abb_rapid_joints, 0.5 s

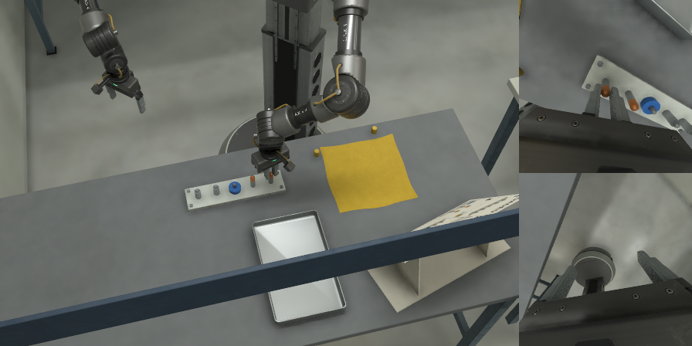R joints 74 36 -100 92 -71 -13 145, 503 -275 173, 0 0 -100, 0 -100 0, 110. L joints 63 30 -105 87 -59 -22 24, 451 234 65, 0 0 -100, 87 -50 0, 17. Torso joints 946. Base. Camera 1358 783 1690, -46 -30 -84, -51 86 -3
T_ROB_R: MoveAbsJ [74.2,35.8,-100.2,91.6,-70.7,-13.3,144.7], vmax, fine, tool0;
T_ROB_R: g_MoveTo 110.0;
T_ROB_L: MoveAbsJ [62.9,29.7,-105.5,87.0,-59.3,-21.7,24.4], vmax, fine, tool0;
T_ROB_L: g_MoveTo 17.1;
Set_torso [946.3];
Set_base [0.0,0.0,0.0];

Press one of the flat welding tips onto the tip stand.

T_ROB_R: MoveAbsJ [74.1,35.7,-100.2,91.5,-70.7,-13.3,144.7], vmax, fine, tool0;
T_ROB_L: MoveAbsJ [63.4,30.0,-105.3,87.9,-60.1,-21.6,25.1], vmax, fine, tool0;
T_ROB_L: g_MoveTo 31.5;
Set_base [0.2,0.0,0.0];
